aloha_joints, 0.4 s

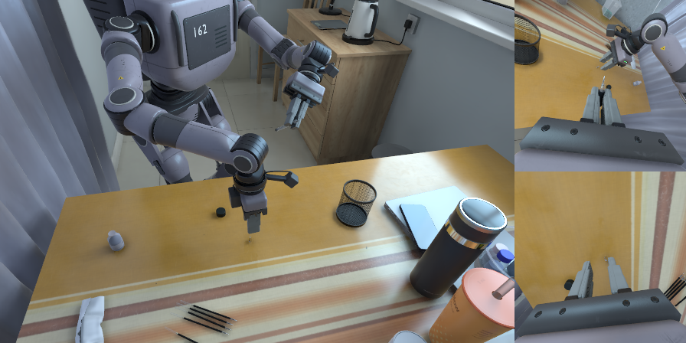R joints 74 42 -73 55 -101 86 -36, 568 -391 59, 2 3 -100, 74 -67 0, 30. L joints 64 -6 -46 63 -108 65 2, 539 -158 203, 13 -81 -57, -75 -45 48, 10. Torso joints 309. Camera 811 -779 624, -39 64 -66, 84 54 3
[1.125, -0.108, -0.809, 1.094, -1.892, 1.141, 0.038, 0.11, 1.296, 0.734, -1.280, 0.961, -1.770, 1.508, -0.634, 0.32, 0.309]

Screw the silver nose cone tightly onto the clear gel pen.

[1.137, -0.102, -0.824, 1.088, -1.871, 1.133, -0.263, 0.00, 1.290, 0.678, -1.303, 0.838, -1.795, 1.484, -0.730, 0.32, 0.309]
